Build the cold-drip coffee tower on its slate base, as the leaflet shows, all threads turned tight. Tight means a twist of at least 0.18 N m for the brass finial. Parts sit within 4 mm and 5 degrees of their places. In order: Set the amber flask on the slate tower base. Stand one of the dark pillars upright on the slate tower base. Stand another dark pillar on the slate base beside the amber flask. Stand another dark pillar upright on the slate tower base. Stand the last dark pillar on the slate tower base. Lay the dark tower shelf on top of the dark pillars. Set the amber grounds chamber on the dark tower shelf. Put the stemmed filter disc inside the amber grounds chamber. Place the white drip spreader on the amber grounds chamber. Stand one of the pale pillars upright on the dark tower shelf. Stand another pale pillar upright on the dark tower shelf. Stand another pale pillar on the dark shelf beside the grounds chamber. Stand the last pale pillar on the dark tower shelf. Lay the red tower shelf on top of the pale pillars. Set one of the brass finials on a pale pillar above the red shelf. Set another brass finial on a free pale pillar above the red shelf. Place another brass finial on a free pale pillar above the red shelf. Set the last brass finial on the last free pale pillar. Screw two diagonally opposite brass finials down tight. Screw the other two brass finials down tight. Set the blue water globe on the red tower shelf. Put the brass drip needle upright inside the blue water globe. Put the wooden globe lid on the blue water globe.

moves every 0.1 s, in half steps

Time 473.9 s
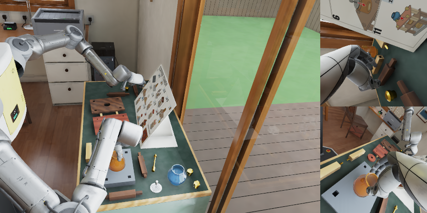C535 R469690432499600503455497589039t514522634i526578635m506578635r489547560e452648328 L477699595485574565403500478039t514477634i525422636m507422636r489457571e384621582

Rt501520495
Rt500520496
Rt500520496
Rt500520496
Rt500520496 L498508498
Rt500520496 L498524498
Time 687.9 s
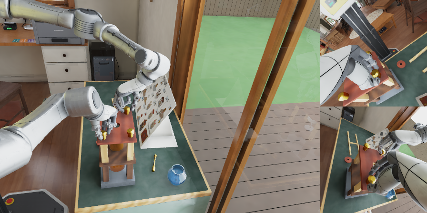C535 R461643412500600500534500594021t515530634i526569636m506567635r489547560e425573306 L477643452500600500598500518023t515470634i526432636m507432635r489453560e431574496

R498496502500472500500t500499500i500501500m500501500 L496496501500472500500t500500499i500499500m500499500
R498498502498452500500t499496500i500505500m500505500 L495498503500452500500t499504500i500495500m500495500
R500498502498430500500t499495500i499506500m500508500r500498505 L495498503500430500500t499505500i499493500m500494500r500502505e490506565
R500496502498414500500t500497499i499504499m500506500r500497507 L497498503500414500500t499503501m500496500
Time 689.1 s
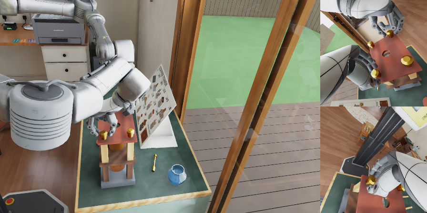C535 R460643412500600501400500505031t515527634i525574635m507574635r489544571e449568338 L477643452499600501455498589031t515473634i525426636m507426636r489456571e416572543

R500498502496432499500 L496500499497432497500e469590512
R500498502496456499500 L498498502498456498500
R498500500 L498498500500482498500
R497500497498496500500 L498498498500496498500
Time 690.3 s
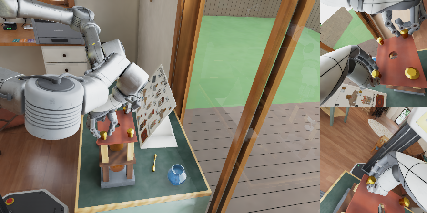C535 R460643411500600500402500479022t515529635i526567636m507567636r489544571e451568345 L477643452500600500433500574021t515470634i526433636m507433635r489456571e412585545

R498500502500502500500t501513496i499496498m499497498r500500499 L498500500500502500500t503473491i498510496m499509495
R498500502500504500500t502524493i499492497m499493496r500500497 L498500500500504500500t503474491i498512496m499510495r500500497
R498502500500520500500t503527491i498489496m499489495 L498500500500518500500t502475492m500511496r500500497
R498502500500538500500t502524491i498488496r500500497 L496502501500538500500t502476492i498513496r500500497
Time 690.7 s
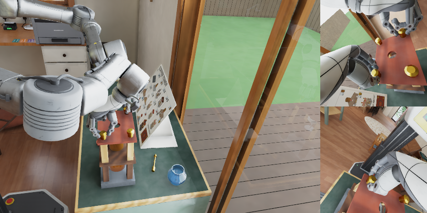C535 R461643412500600500401500489019t516533634i526568635m506568635r489544568e451569344 L477643452500600500440500580019t516467634i526433635m507433635r489456567e412583545

R498504498500562500500t502524492i498487496m500488496r500500497e486500462 L498504502500562500500t502476492r500500497
R498504498500580500500t502524492r500500497 L500504502502580500500t502476492r500500497e533454468
R498502498500592500500t502524492r500501497 L500504500502590500500t502476492r500499497
R498502498502594500500t502524491m499489495r500501497 L498504498500594500500t502476492r500499497
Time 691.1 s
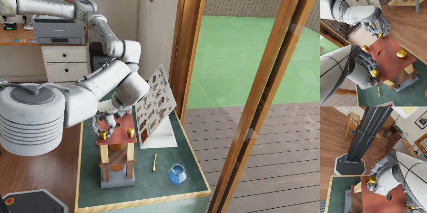C535 R460643412500600499410501544018t516533634i526567635m507567635r489544564e447567334 L477643452501600501493499600019t516467634i526433635m507433635r489456563e417575540

R498502498502594498500t502524491r500501497e460492428 L496504499500596502500t502476492
R498502500502594498500t502524491r500501497 L496502499500596502500t502476492r500499498
R498502500502594498500t502524492 L496502499502596502500t502476492
R498504498500596500500t502524492r500501498e458478440 L496502499502596500500t502476492r499499499
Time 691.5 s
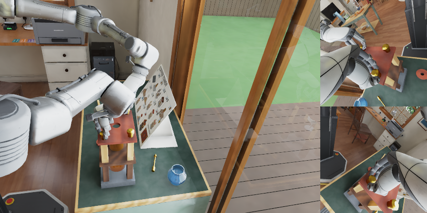C535 R461643412500600499458501591018t516532634i526567635m506567635r489545561e438565319 L477643452501600499558500582019t516467634i526433636m507433635r489454561e425577524

R497504497500594500500t502524492r500501499 L496502499502594500500t502476492
R494502499502590498500t502524492e457516452 L496504499502592500500t502476492e527490381
R493502503502580498500t502525492m500490496e456550456 L496502501504582501500t502476492r500499500
R494502501502566498500t502525491 L498502502504566501500t502476492
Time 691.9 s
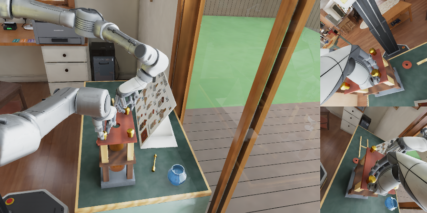C535 R461643411499600499517501599018t516532634i526567635m507567634r489546560e429566309 L477643452501600499594500534019t516467634i526433636m507433635r489453560e430575504

R496502501502548498500t502525491 L498502502504546501500t502476492
R497502503502530498500t502524492 L495502503502530500500t502476492i497513495
R497502503500516498500t502524492 L495502505502516498500t502476492
Rt502524492 Lt502476492
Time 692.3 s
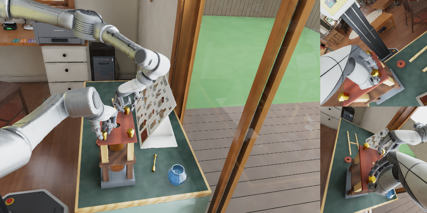C535 R461643411500600500536500593018t516533634i526567635m507567635r489546560e425573306 L477643452500600500599500516019t516467634i525433635m507433635r489453560e431575496

Rt502524492 Lt502476492
Rt501524492 L496502501500500500500t502476492
Rt501523492 Lt502477492i498513496m499510496
Rt500511497i499494498m500495498 Lt501489497i499506498m500505498
R497500503t500499500i500501500m500500501 Lt500501500i500499500m501500500
R497498505500498500500m500501500 L495500503500498500500m500499500
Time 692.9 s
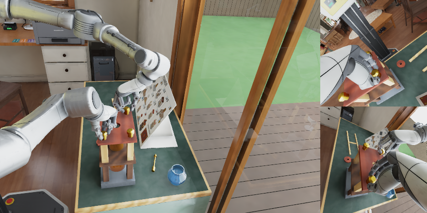C535 R461643411500600500536500593020t515531634i526568635m507568635r489546560e425573306 L477643452500600500599500515020t515469634i526432635m507432635r489453560e431575496

R497498503500496500500i500501500 L495500503500496500500m500499500
R498498502500486500500t500500499i500501500m500501499 L495498503502484500500t500500499i500499500m500499500
R496496501498470500500t500499500i500501500m500502500 L496496501502470500500t500501500i500499500m500498500
R495498503498448500500t499496500i500504500m500505500 L496496501500450500500t499503500i500496500m500496500e494504540
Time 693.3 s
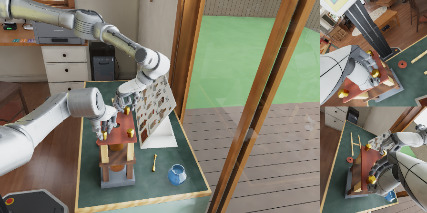C535 R461643411500600500525500597023t515530634i526570635m507570635r489546560e427570307 L477643451500600501596500526024t515470633i526430635m507430635r489453560e431576499

R498498502498428500500m500504500e541448537 L495498503498430500500
R500496502500418500500t500498500m500502500 L496500507498416500500m500498500
R497496505500404500500r500499503 L497498505498402500500m500499500r500502504e474508605
R497496505500392502500r500498506 L497498503498390500500i500499500m500499500r500501505
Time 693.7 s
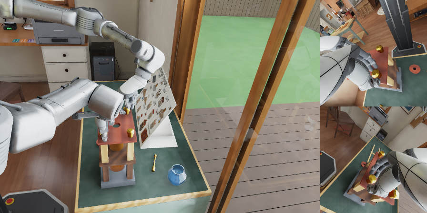C535 R461644411501600500469501595030t515527634i526573635m507573635r489546561e435563315 L477643452500600501566499575030t515473634i526427635m507427635r489454561e427577517

R495494505500386502500i499501500m500501500r500497507 L495498503498386500500r500501506
R495496503498386502500r500498507 L495500503498386498500r500501506e458488601
R495496503498390502500e555518598 L495498503498392498500
R496498501498398502500r500500503 L494496501497400497500r501501504e469486561
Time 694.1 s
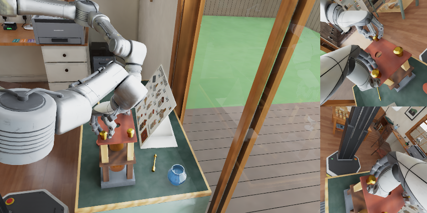C535 R461643412501600501410500544031t515527634i525574635m507574635r489543570e445567331 L477643452500600502492498600031t515473634i526426635m507426635r489456569e419573538

R498498502498406500500 L492496498496408499500e462548543
R498498502496420499500 L493498496496422499500r500501501e462590523
R498498502496434499500 L498498500498434498500e470586506
R498500500496460499500 L498500500499458496500
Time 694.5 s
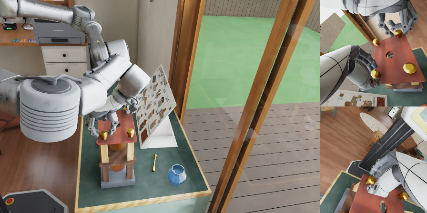C535 R461643412500600501401500486031t515527634i525574635m507574635r489543571e451568344 L477643452499600500439499579031t515473634i526426635m507426635r489457571e412585544

R498500500498482500500
L498500498500496498500
hold
Ri500499500 Li500501500m500501500
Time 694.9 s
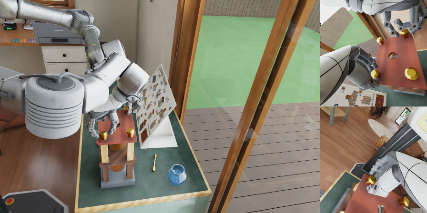C535 R461643412500600500402500479031t515527634i525574635m507574635r489543571e452568346 L477643452500600500433500574031t515473634i526426635m507426635r489457571e411588544

Rt501503500i500496500m500496500 Lt500497501i500505500m500504500
Rt501504500i500495500 Li500505500m500505500
Ri500495500m500496500 Lt501496500i500505500m500505500
R498498500498502498500t500503500i500495500m500496500 Lt501494500i500505500m500505500
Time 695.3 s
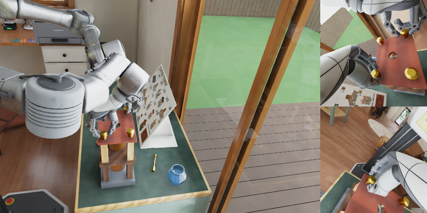C535 R461643412500600500402500479024t515530634i525570636m507570635r489543571e452568346 L477643452500600500433500574024t515471635i526431636m507431635r489457571e411588544

Rt500498501i500499500m500496501 Lt500499500i500505500m500505500
Rt500498500m500496500 L498498502500502502500t500498500i500501500m499501500
Rt500503499i500497499m500500499 Lt501489497i499504498m499504498r500500499
R498500500502504500500t501514497i499492498m500496498r500501498 L498500502500504500500t502479494i498508497m499508496r500500497
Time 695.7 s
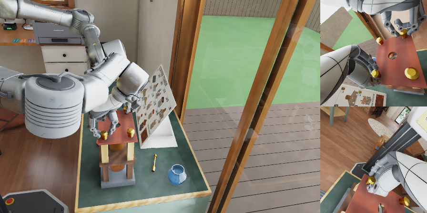C535 R461643412501600499402501480023t515529634i526568635m507567635r489543571e452568346 L477643452499600500434500575021t515470635i526433636m507432636r489457571e411587544

R498502502502520500500t502517496i499491498m499494497r500500497 L496502499500520498500t503472490i498512495m499513494
R498504500500540500500t501516496m499493497r500500497 L496504499500540498500t503474491i498512496r500500497
R496504499500564500500t501517495i498489497m499491497r500500497 L498504500500564500500t502474491i498513496r500500497
R498502498500582500500t501519494i498488496m500491496r500500497e476500442 L500504502502582502500t502475491r500500497
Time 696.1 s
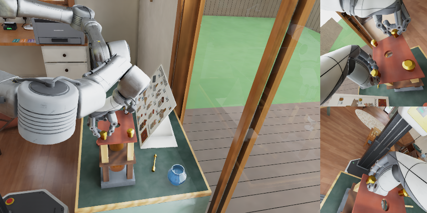C535 R461643412501600499400501506019t515532634i526567636m506566634r489543567e450569340 L477643452501600500456500590018t516468634i526434635m506433635r489457567e413581544

R500502498502590500500t502522492i498487495m500491496r500500497 L500504500502590502500t502475491r500499497
R498502498502592500500t502524492m500491496r500501497e466492431 L498502498500594502500t502475491r500499497
R498502500502594500500t502523492r500501497 L496502499500596502500t502475491r500499497
R498502500502594500500t501523492r500501497 L496502499500596502500t502475491r500499497
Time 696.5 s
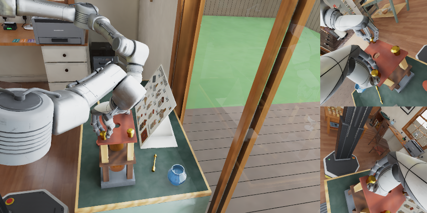C535 R461643412501600499425501566018t516532634i527567635m507566634r489544563e443566326 L477643452500600500520500598018t516468634i526434635m506433635r489456563e421578533

R498502498502594500500t501523492e457480434 L496502499500594500500t501475491
R497502497502594498500t501523492r500501498 L496502499500594500500t501475491r500499498
R496502499502592498500t501523492 L496502499502592500500t501475491r500498499
R496502501502590498500t501523492r500502499 L496502499502590500500t501475491
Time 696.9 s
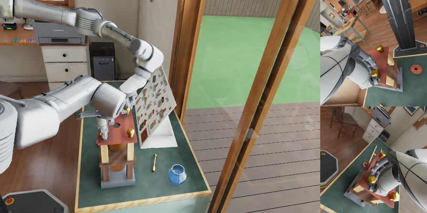C535 R461644411500600499481502598018t516532634i527567635m507566634r489545561e434562314 L477643452501600499576500564018t516468634i526434635m506433635r489454560e428578513

R494502501502580500500t501523492e456556458 L498502500502580500500t501475491
R493502503502564500500t501523492 L496502501504566501500t501475491
R495502503502546498500t501523492 L496502501504546501500t501475491e508488434
R497500503502528498500t501523492 L496502501502528500500t501475491
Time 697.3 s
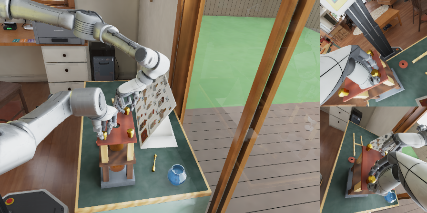C535 R461644411500600499528501596018t516532634i527567635m507566634r489547560e427572307 L477643452500600500597500522018t516468634i526434635m506433635r489453560e431576498

R495500503502514498500t501523492i497487495 L497502503502514500500t500475491
Rt501523492 L495502503t500475491e500498480
Rt501523492 Lt500475491e501496486
Rt501523492 Lt500475491
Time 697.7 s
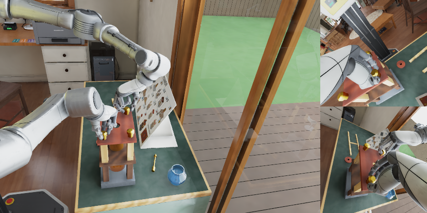C535 R461644412500600500534500594018t516532634i526567635m507566634r489547560e425574306 L477643452500600500599500516018t516468634i526434635m506433635r489453560e431574495

R498500502t501523492 Lt500475491
Rt501523492 L496498501t500475491
Rt501523492 Lt500475491
Rt501523493 Lt499475491i498514495m501513495
Rt501523493i497486496 Lt499475491
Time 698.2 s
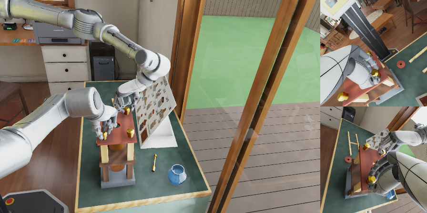C535 R461644412500600500534500594018t516532634i526567635m507566634r489547560e425574306 L477643452499600500599500516018t516468634i526434635m506433635r489453560e431574495

Rt501523492 Lt499475491
Rt500512497i498493498m500496499 Lt499487496i498507498m499507497
Rt500500499i500500499m500499500 L495500503t500499500i499500500m499500500
R496500501498498500500t500499500m500501500 L497500503498498498500t500501500i500499500
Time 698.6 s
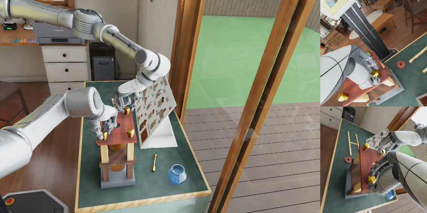C535 R461643412500600500534500594020t515531634i526568635m507567635r489547560e425574306 L477643452499600500599500516020t515469634i526434635m507432635r489453560e431574495

R496498501498496500500i500501500 L497500503498496498500i500499500m499499500
R497496503500488500500t500499500m500501500 L495498503500486500500i500499500m500499500
R497496503500474500500i500501500m500501500 L496498501500472500500t500500499i500499500m500499500
R498498502500452500500t500497500i500503500m500504500 L496498501500452500500t499504500i500494500m500495500
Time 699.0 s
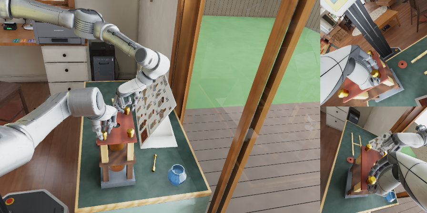C535 R461643412500600500525500597023t515529634i526569635m507569635r489547560e427571307 L477643452500600500596500526023t515470634i526431636m506431636r489453560e431575499

R498498500498430500500 L495498503500430500500t499505500i499493500r500502505e487506569
R500496502498416500500t500499500 L497496503498414500500t499503501r500501505
R499496506498402500500 L497496505498400500500t500499500i500498500r500501506
R494494507500392502500 L497496503498390500500t500499500i500501500r500501505e466502613
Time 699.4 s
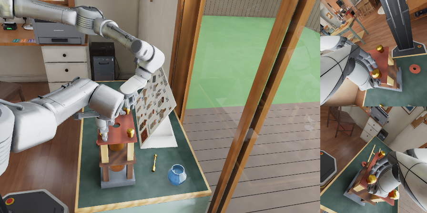C535 R461644411502600499468501595028t515528634i527572635m507572635r489547560e435563315 L477643452500600501566499575033t514474634i525425636m506426636r489454565e427576517

R493494505499386504500r500499501 L495498503498386500500t500499500r500501505
R495494503500386502500i500501500m500501500r500498505 L495498503498388498500r500502504
R496498501498394502500i499501500m500502500r500499506 L496498501497394497500e465472578
R496498501498402502500r500499506 L496496499497404497500e471476557
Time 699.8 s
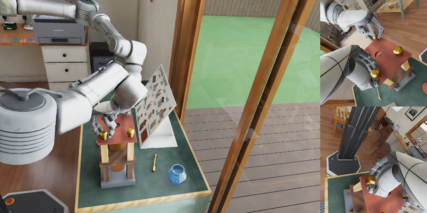C535 R461643412501600501410500544029t515528634i526573635m507573635r489545564e445567331 L477644452500600502492498600031t515473634i525426636m506426636r489457571e419572538

R498498502496410499500i499501500r500499505 L492498498496412499500e468530542
R498498500496420499500i500501500r500498505 L492500498496422499500e463584529
R498498502496434499500 L496498499498432498500e469590512
R498498502498456500500 L498498500499454496500
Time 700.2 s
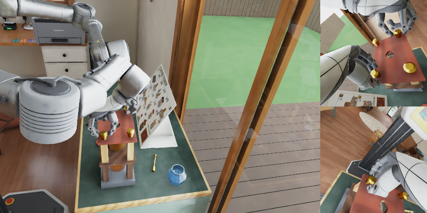C535 R461643412500600501401500488030t515528634i526574635m507574635r489543571e451568343 L477643452499600500440499580031t515473634i525426636m506426636r489457571e413582544

R498500500498480500500t500499501
L498498500500496498500
hold
R498498500 L498498500
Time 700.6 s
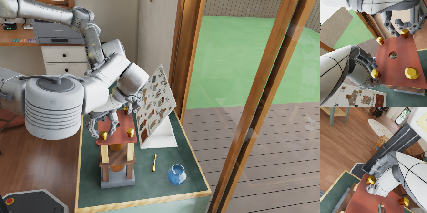C535 R461643412500600500402500479031t515527635i526574635m507574635r489543571e452569346 L477643452500600500433500574031t515473634i525426636m506426636r489457571e411585545

hold
hold
L496498499
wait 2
Rt500502500i500499500 Lt500498500i500501500m501502500
Rt501506500i500496500m500497501 Lt501495500i500505500m501505500
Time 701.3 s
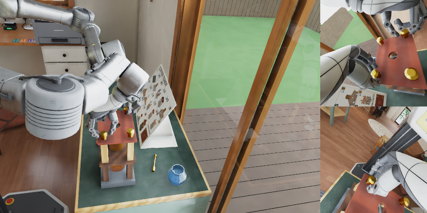C535 R461643412500600500402500479030t515527635i526574635m507574635r489543571e452568346 L477643452500600500433500574030t515473634i525426636m506426636r489457571e412585545

Rt501506500i500495500m500496501 Lt501494500i500506500m500506500
Rt501506500i500495500m500495500 Lt501495500i500506500m500506500
R498498500500502500500t500501500i500495500m500494500 Lt500501500i500506500
Ri499500500m500494500 L498500500500502500500t500498499i500502499m500502499
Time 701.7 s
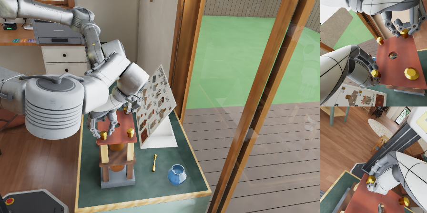C535 R461643412500600500402500479021t515531635i526569636m507569636r489543571e452568346 L477643452500600500433500574022t515470635i526433636m507432636r489457571e412585545

R498500500500502500500t501504499i500498499m500499499 Lt501487496i499504498m500505497r500500499
R498500500500506500500t502515496i499495498m500497497r500500499 L496502499500506500500t503476493i499507497m499509496r500500497
R498502500500524500500t502522493i499491497m500493496r500500497 L496502499500524500500t503471490i498512496m499512495
R496504499500544500500t502521494i498490498 L498504502500546500500t503473491r500500497
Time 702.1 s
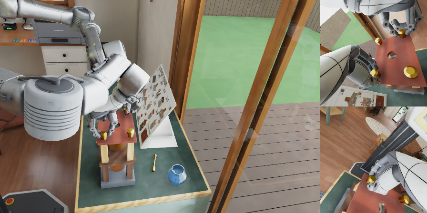C535 R461643412500600500401500487019t516533634i526569635m507568635r489543570e451569344 L477643452500600500439500579019t516467634i526433635m506432635r489457569e412584544

R496502499500568500500t502521494i498489497m500491497r500500497 L500504502502568500500t503474491m500513495r500500497
R498502500500584500500t502523492i498488496m499490496r500500497e474498439 L500504502502584500500t502475491r500500497
R498504498502596500500t502525491i498487496m499489496r500500497 L500504500500594502500t502474491r500499497
R498502498502604498500t503526490m499489495r500501497 L498502498500604502500t502474491r500499497
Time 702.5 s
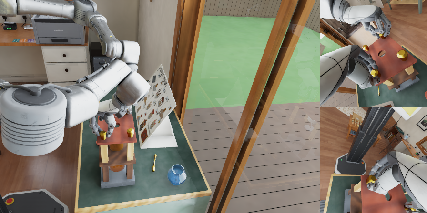C535 R461643412500600499409501542018t516534634i526568635m506568635r489543566e446568332 L477644452501600501490499600019t516467634i526433635m507432635r489456565e418575539

R498502498502610498500t502526491i498487496r500501497e452486418 L497502497500612502500t502474491r500499497
R498504498502614500500t502526491r500501497 L497502497500616502500t502474491r500499497
R498504498502612500500t502526491r500501497 L496502499502612502500t502474491
R496502499502602498500t502526491 L494502499502602502500t502474491r500499498
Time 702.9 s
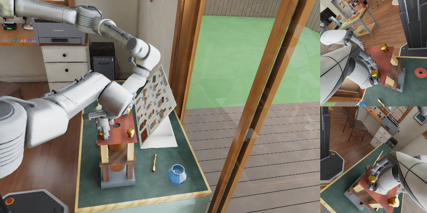C535 R461644411500600498467502594018t516534634i526569635m506567634r489545562e436564316 L477644452501600500565500576019t516467634i526433635m507432635r489455561e427577518

R494502501502590498500t502526491r500501498e456518450 L496502499502594500500t502474491r500498499
R493502505504578499500t502526491r500502499 L496502501502580500500t502474491
R495502503502564498500t502526490m500490496 L496502501502564500500t502474491e512490417
R495502503502544498500t502526490e477548485 L496502501502544500500t502474491
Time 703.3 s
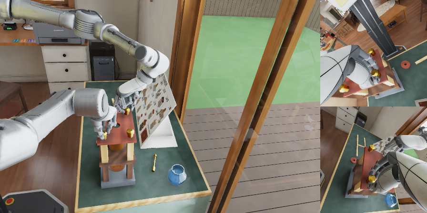C535 R461644411499600499522501597018t516534634i526568635m506567635r489547560e428569308 L477643451500600499596500529019t516467634i526433635m507432635r489453560e431576500

R497500505502526498500t502526490 L495502503502528500500t502474491
R497500505500512498500t502526491 L495502503502514500500t502474491
Rt502526491 Lt502474491
Rt502526491 Lt502474491
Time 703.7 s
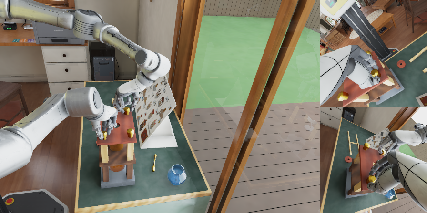C535 R461644411500600500534500594018t516534634i526568635m507567635r489547560e426574306 L477643452500600500599500516019t516467634i526433635m507432635r489453560e431575496

Rt502526491 Lt502474491
R498498502500500500500t502526491 L496498501t502474491
Rt502526491 Lt502474491
Rt502526491 Lt502474491
Rt502526491 Lt502474491
Rt502526491 Lt502474491
Rt502526491 Lt502474491
